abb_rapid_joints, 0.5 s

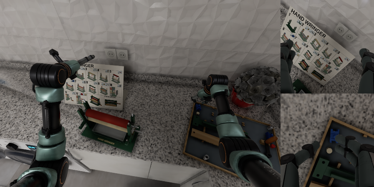R joints 33 15 66 12 -85 82, 641 -373 103, 26 -4 -97, 2 -100 5, 30, tips 0 -24 145, 12 24 146, -12 23 146. L joints 22 11 122 4 -83 126, 633 287 384, 87 7 -49, 29 -87 40, 126, tips 0 75 145, 12 -74 147, -12 -74 147. Torso joints 898. Base. Head 0 49. Camera 133 0 757, 66 0 -75, 0 -100 0
T_ROB_R: MoveAbsJ [33.0,15.3,66.4,12.2,-84.8,82.4], vmax, fine, tool0;
T_ROB_R: g_MoveTo 29.9;
T_ROB_R: Set_thumb [0.0,-23.6,144.8];
T_ROB_R: Set_index [11.5,23.6,146.2];
T_ROB_R: Set_middle [-11.5,23.2,146.3];
T_ROB_L: MoveAbsJ [21.6,10.7,122.2,4.3,-82.9,125.6], vmax, fine, tool0;
T_ROB_L: g_MoveTo 126.1;
T_ROB_L: Set_thumb [0.0,75.1,145.4];
T_ROB_L: Set_index [11.5,-74.1,146.5];
T_ROB_L: Set_middle [-11.5,-74.1,146.5];
Set_torso [897.8];
Set_base [0.0,0.0,0.0];
Set_head [0.0,48.7];

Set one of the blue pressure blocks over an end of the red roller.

T_ROB_R: MoveAbsJ [31.0,18.5,66.0,16.2,-81.8,88.6], vmax, fine, tool0;
T_ROB_R: g_MoveTo 31.6;
T_ROB_R: Set_thumb [0.0,-25.0,145.0];
T_ROB_R: Set_index [11.5,22.8,146.1];
T_ROB_R: Set_middle [-11.5,24.2,146.6];
T_ROB_L: MoveAbsJ [21.7,10.6,122.1,4.1,-82.9,125.5], vmax, fine, tool0;
Set_base [0.0,0.1,0.0];
Set_head [-0.1,48.7];
